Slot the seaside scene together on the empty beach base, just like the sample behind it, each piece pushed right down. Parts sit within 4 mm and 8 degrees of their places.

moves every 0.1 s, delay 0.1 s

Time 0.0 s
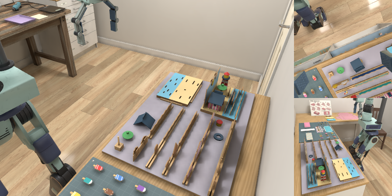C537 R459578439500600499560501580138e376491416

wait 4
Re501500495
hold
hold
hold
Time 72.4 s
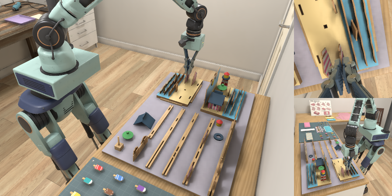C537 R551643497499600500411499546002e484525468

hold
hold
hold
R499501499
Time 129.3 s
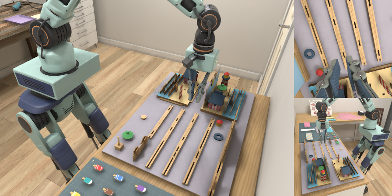C537 R544625416499600500411499546016e468512431

R507500444
R507500445
R507501446
R507502446
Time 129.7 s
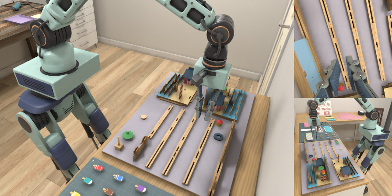C537 R547624392499600500411499546016e471519421

R507504445
R507506446
R506509447
R506513449
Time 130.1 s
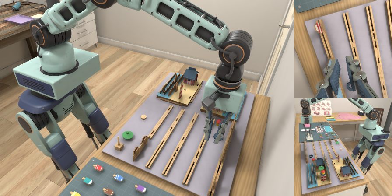C537 R549626369499600500411499546016e475531410

R506519456
R504526471
R502529484
R501528493
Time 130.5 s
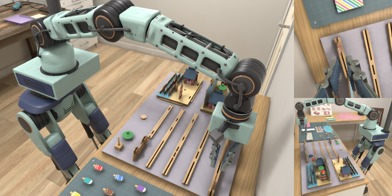C537 R551636353499600501412498547016e480550401

R501523499
R501517500
R500510501
R500504500
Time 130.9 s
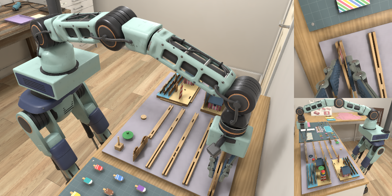C537 R551645352499600500412499547016e481556400

hold
hold
hold
R501500500500500500484
hold
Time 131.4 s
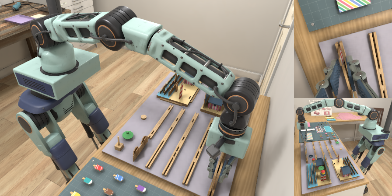C537 R551645352499600500412499547016e481556400

hold
hold
hold
hold
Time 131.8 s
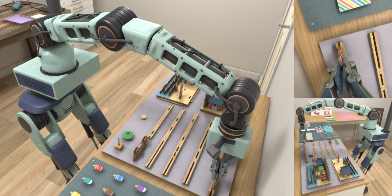C537 R551645352499600500412499547002e481556400

R500497500
R500490500
R500483500
R500480500
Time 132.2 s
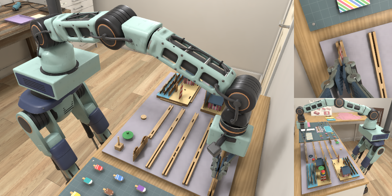C537 R551643352499600500412499547002e481555400

R500481502500499500500
R499483506500497500500
R498486515500494500500
R496489528500489500500
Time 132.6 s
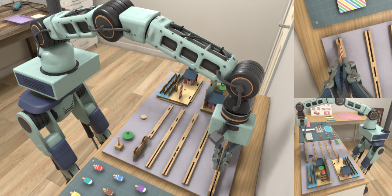C537 R551635353499600500410500544002e479550401

R494490540500484500500
R493490546500482500500
R493490547501481500500
R492492547501481501500
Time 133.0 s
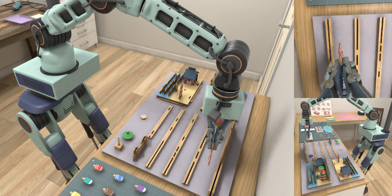C537 R549630371500600499402500521002e475534407

R492492548501481501500
R493492549500481501500
R493492547500481500500
R493493548501481500500
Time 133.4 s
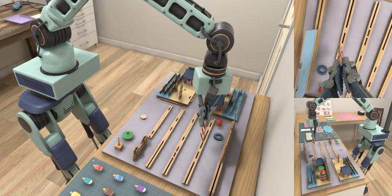C537 R545627391500600499400500492002e470522415

R493493548501481501500
R493493547500481501500
R493493547500481500500
R493493548501481500500
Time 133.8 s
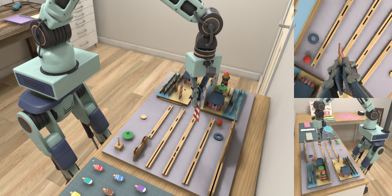C537 R543624412500600499407499464002e466514422

R493493548501481501500
R493493548500481501500
R493493547500481500500
R492494547501481500500
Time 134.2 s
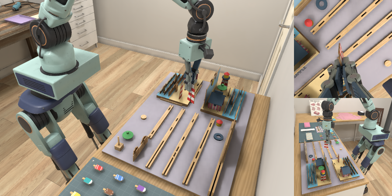C537 R540621433500600498421499439002e463509429

R493495546501481500500
R493496546500481501500
R494497544500482501500
R494499536501486500500
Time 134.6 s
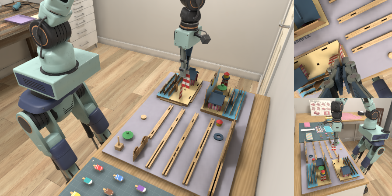C537 R537619453500600498442499419002e462506435

R496501526501490500500
R498502516501494500500
R499504507500497500500
R499505502
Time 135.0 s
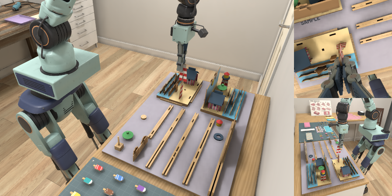C537 R535619463500600499453499412002e463506438

R500504501
hold
hold
R500500499
hold
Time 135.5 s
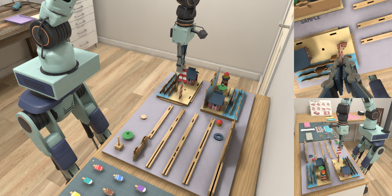C537 R535621464500600499454499411002e464507438

hold
hold
R500501500500499500500
R500503501
R500504501
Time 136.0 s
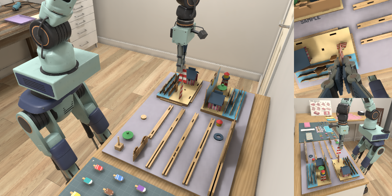C537 R535621463500600499454499411002e464507438

R500505500
R499505499
R499506500
R500506500
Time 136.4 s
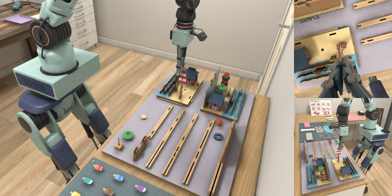C537 R535623463500600499454499411002e465507438

R501506500
R500505500
R500505500
R500505500
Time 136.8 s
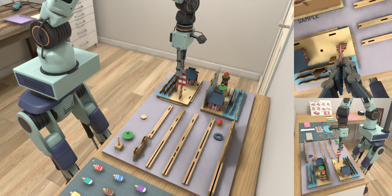C537 R535625464500600499454499411002e466508438

R500505500
R500505500
R500506500
R500506500
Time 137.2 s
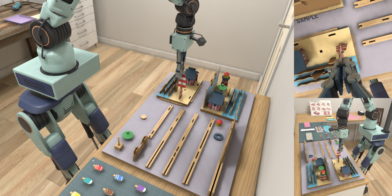C537 R535628463500600499454499411002e467509438

R500506500
R500505500
R500505500
R500505500
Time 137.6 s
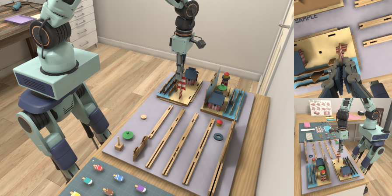C537 R535630464500600499454499411002e468510437

R500506500
R500506500
R499506500
R499505500
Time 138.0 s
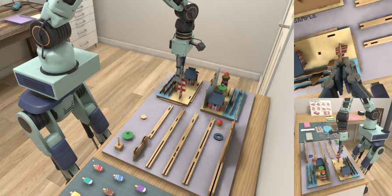C537 R535633463500600499454499411002e470511437

R500505500
R500505500
R500506500
R500505500
